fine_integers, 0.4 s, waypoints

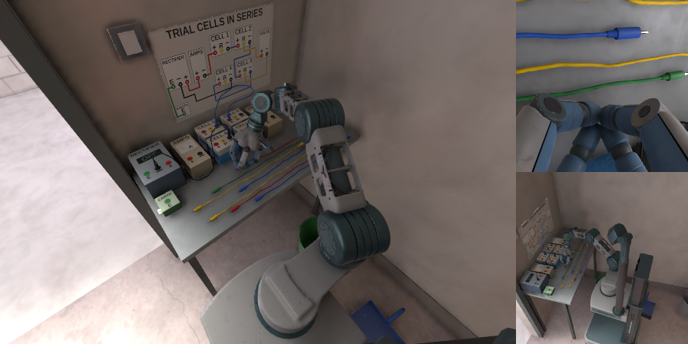R 529 -150 44, -2 43 -90, 64 70 32, 4, tips 0 -14 157, 9 0 157, 0 9 157, -13 0 157. Base. Head -34 50. Camera 4 120 696, 53 -36 -77, -56 -83 0
52875,-14966,4441,-9855,-27316,-6134,411,0,-1363,15685,861,0,15721,0,948,15706,-1310,0,15727,0,0,0,-5921,8726

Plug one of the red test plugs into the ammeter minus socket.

53970,-13377,9314,-8061,-30208,-5762,0,0,115,14883,-1462,0,14206,0,-1335,14190,1033,0,14279,-14,0,-4,-5855,8726
